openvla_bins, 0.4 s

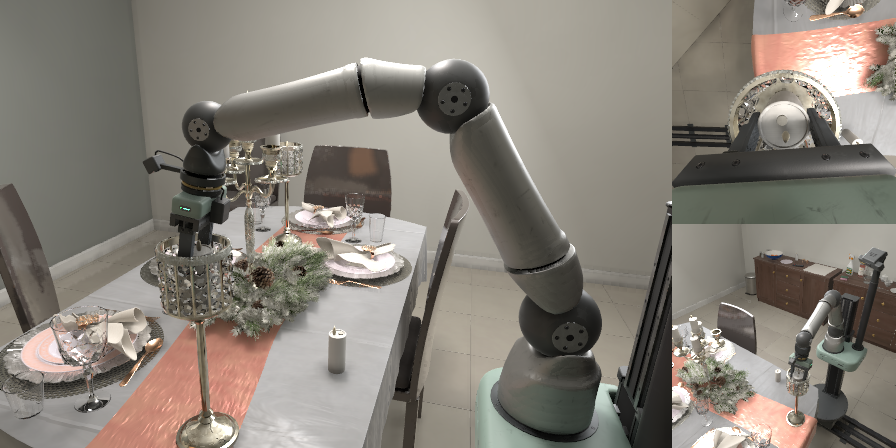R -238 58 808, -19 92 33, 15 -31 94, 59. Base. Camera 680, 2 -95 -31

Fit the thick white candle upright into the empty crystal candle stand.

128 130 129 128 128 128 160 128 128 128
